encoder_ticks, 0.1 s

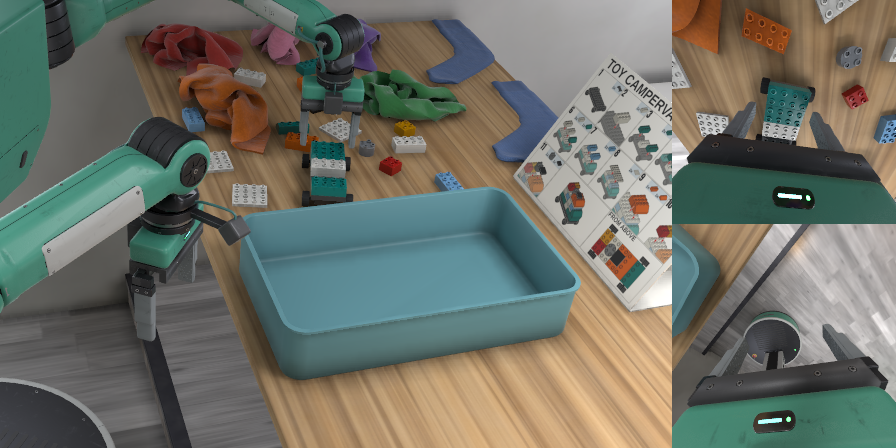R joints 104 48 -88 114 -76 98 -113, 505 -205 226, 0 0 -100, 0 -100 0, 110. L joints 99 79 -104 103 -89 84 -48, 518 508 77, 1 -1 -100, 95 32 0, 80. Torso joints 570. Base. Camera 890 -1080 1025, -17 80 -57, 96 27 10
3234,2597,1052,3349,1185,3162,766,110,3177,2944,864,3215,1033,3005,1506,80,570,0,0,2048

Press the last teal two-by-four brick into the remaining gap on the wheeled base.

3234,2597,1052,3349,1184,3162,766,110,3173,2990,874,3192,1029,3013,1477,80,570,0,0,2048
